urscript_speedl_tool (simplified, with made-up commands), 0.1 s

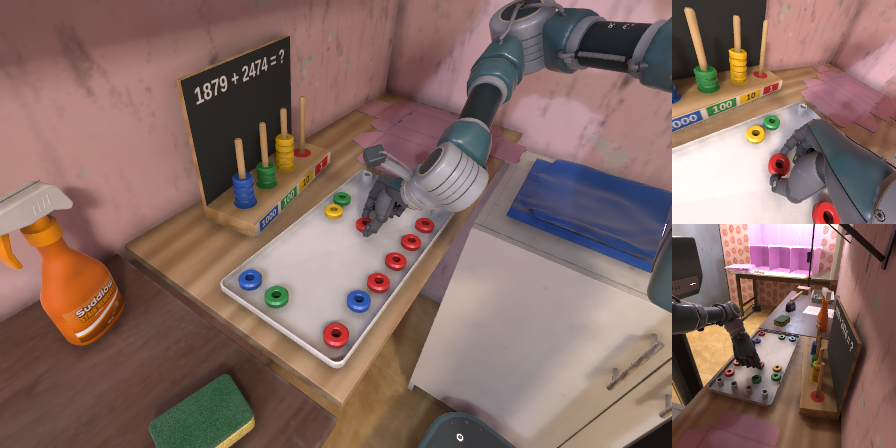R 85 437 518, -37 93 2, 2 -1 100, 18, tips 15 23 124, 16 69 125, 6 43 73, -10 40 65, -21 40 58. Camera 457, 4 65 76, 100 -6 0

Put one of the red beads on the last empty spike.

speedl(in_tool([0.006, -0.001, -0.014, 0.00, 0.00, 0.00]), a=5)
rq_move(249)
set_thumb([0.000, 0.000, 0.000])
set_index([0.000, 0.000, 0.000])
set_middle([0.010, 0.000, -0.011])
set_ring([0.000, 0.000, -0.010])
set_little([0.000, 0.000, 0.000])
